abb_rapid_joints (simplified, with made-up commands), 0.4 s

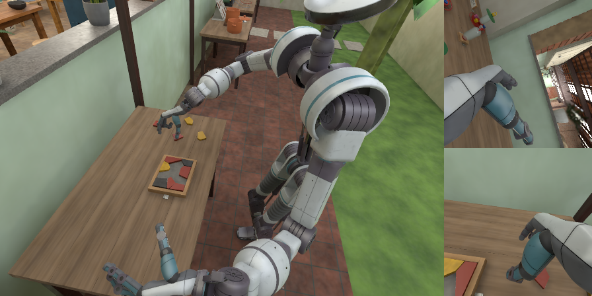R joints 30 63 -47 119 25 -56 92, 588 -274 91, 14 39 -91, 90 -43 -5, 56, tips 21 6 153, 21 110 154, 9 55 93. L joints 12 15 40 111 76 -62 57, 607 476 346, 59 -80 13, -80 -54 27, 119, tips 21 13 152, 30 -130 154, 6 -130 154. Torso joints 561. Base. Camera 474 748 949, -14 -72 -68, -99 11 9
T_ROB_R: MoveAbsJ [30.1,62.7,-46.9,118.8,24.7,-55.5,92.3], v10, fine, tool0;
T_ROB_R: g_MoveTo 55.6;
T_ROB_R: Set_thumb [21.3,6.3,153.2];
T_ROB_R: Set_index [21.2,109.9,154.3];
T_ROB_R: Set_middle [8.9,54.8,92.6];
T_ROB_L: MoveAbsJ [12.4,14.5,39.6,111.1,75.7,-62.2,57.0], v10, fine, tool0;
T_ROB_L: g_MoveTo 119.0;
T_ROB_L: Set_thumb [21.4,13.5,151.9];
T_ROB_L: Set_index [29.9,-129.6,153.6];
T_ROB_L: Set_middle [5.8,-130.1,154.5];
Set_torso [560.8];
Set_base [0.0,0.0,0.0];

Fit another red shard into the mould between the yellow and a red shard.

T_ROB_R: MoveAbsJ [37.6,63.4,-48.6,110.9,28.1,-65.3,81.9], v300, fine, tool0;
T_ROB_R: g_MoveTo 56.1;
T_ROB_R: Set_thumb [21.1,5.5,153.1];
T_ROB_R: Set_index [21.2,110.2,154.3];
T_ROB_R: Set_middle [8.9,54.8,92.7];
T_ROB_L: MoveAbsJ [12.5,14.6,39.6,111.2,75.8,-62.2,57.1], v10, fine, tool0;
Set_base [0.0,0.1,0.0];
